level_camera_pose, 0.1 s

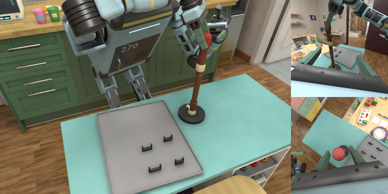R 202 322 676, 44 88 -19, -39 0 -92, 62. L 250 398 856, -56 7 -83, -78 28 56, 110. Camera 669, 0 64 77, 100 0 0
R550580419544588481461500408062 L562599464444507417422528556110

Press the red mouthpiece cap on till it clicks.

R550576419545587481461500408062
